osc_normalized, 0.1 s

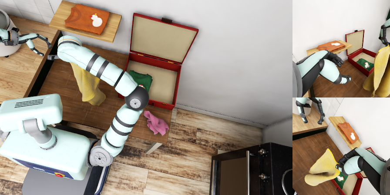R 400 -19 1272, -20 -4 -98, 96 17 -20, 0, tips 16 39 102, 17 47 105, 4 45 104. L 442 172 1238, -14 -64 -76, -97 25 -2, 39, tips 13 -14 105, 17 -65 105, 3 -65 106. Base. Camera -6 -322 2036, 40 -2 -92, 23 -97 12

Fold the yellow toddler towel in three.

[0.017, 0.004, -0.003, 0.000, 0.000, 0.000, 1.00, 0.000, 0.000, 0.000, 0.000, 0.000, 0.000, 0.000, 0.000, 0.000, 0.004, -0.028, 0.020, -0.033, 0.000, 0.026, 0.05, 0.000, 0.000, 0.000, 0.000, 0.000, 0.000, 0.000, 0.000, 0.000, 0.000, 0.000, 0.000]
